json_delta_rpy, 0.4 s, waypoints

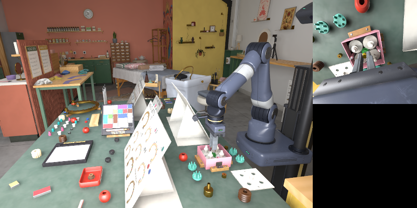R 436 235 81, 0 0 -100, 7 -100 0, 13. Base. Camera 736 997 547, -6 -95 -31, -100 7 -3

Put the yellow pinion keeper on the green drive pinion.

{"arm": {"position": {"x": -2.5, "y": 0.1, "z": -11.3}, "grip": 0.00}}
